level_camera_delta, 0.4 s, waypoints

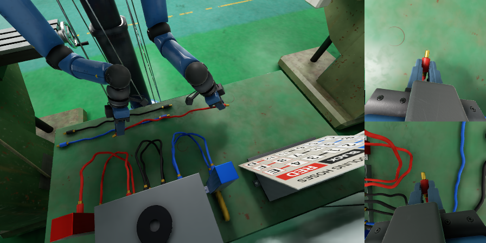R -267 564 288, -24 88 -40, -51 24 83, 15. L 146 578 411, 51 86 5, 10 0 -100, 16. Base. Camera 667, -3 87 50, 100 4 0

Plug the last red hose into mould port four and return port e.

R427456440485458473485 L394466396499548500485 B500500500
